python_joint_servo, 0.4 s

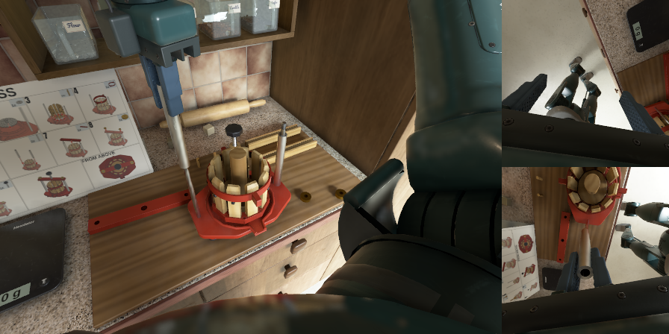R joints 132 38 -104 106 -59 92 -36, 396 -140 1248, 7 0 -100, -98 -19 -7, 18. L joints 134 71 -94 127 -55 111 -78, 282 281 1244, 0 0 -100, 65 -76 0, 110. Torso joints 480. Base. Head -38 45. Camera 94 -50 1411, 56 -44 -70, -61 -79 0
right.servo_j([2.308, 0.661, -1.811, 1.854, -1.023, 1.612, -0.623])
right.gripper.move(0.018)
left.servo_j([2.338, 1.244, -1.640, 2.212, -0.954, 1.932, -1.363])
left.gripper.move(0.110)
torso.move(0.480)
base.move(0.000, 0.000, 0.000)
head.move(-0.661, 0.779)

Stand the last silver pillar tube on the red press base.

right.servo_j([2.221, 0.664, -1.878, 1.880, -1.065, 1.531, -0.643])
right.gripper.move(0.000)
left.servo_j([2.339, 1.242, -1.639, 2.211, -0.953, 1.934, -1.362])
